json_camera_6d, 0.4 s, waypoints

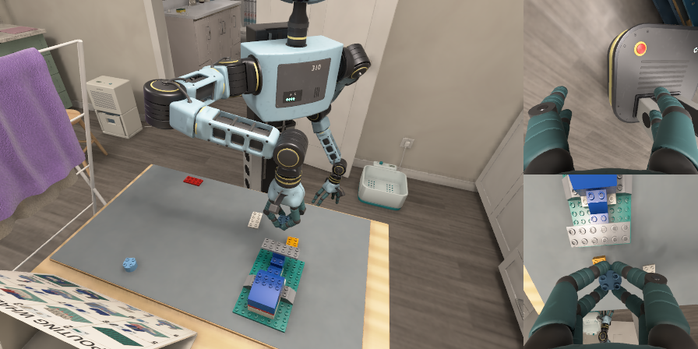R 57 117 735, -2 78 63, -91 -27 30, 1, tips 20 -8 130, 19 9 130, -19 9 129, -19 -11 130. L 336 142 1490, -19 81 55, -88 11 -45, 112, tips 19 66 131, 19 -66 131, -19 -66 131, -19 66 131. Base. Camera 1499, 3 -78 -62
{"right": {"position": [0.057, 0.117, 0.735], "rotation": [-0.408, 0.568, -0.715, -0.912, -0.274, 0.304], "gripper": 0.001, "thumb": [0.020, -0.008, 0.130], "index": [0.019, 0.009, 0.130], "middle": [-0.019, 0.009, 0.129], "ring": [-0.019, -0.011, 0.130]}, "left": {"position": [0.336, 0.142, 1.490], "rotation": [0.429, 0.574, -0.697, -0.884, 0.109, -0.454], "gripper": 0.112, "thumb": [0.019, 0.066, 0.131], "index": [0.019, -0.066, 0.131], "middle": [-0.019, -0.066, 0.131], "ring": [-0.019, 0.066, 0.131]}, "base": [0.000, 0.000, 0.000]}

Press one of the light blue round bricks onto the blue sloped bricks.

{"right": {"position": [0.025, 0.180, 0.634], "rotation": [-0.357, 0.579, -0.733, -0.934, -0.239, 0.266], "gripper": 0.000, "thumb": [0.019, -0.004, 0.128], "index": [0.019, -0.001, 0.125], "middle": [-0.019, 0.000, 0.126], "ring": [-0.019, 0.000, 0.125]}, "left": {"position": [0.336, 0.142, 1.490], "rotation": [0.429, 0.574, -0.697, -0.884, 0.108, -0.455], "gripper": 0.112, "thumb": [0.019, 0.066, 0.131], "index": [0.019, -0.066, 0.131], "middle": [-0.019, -0.066, 0.131], "ring": [-0.019, 0.066, 0.131]}, "base": [0.000, 0.000, 0.000]}
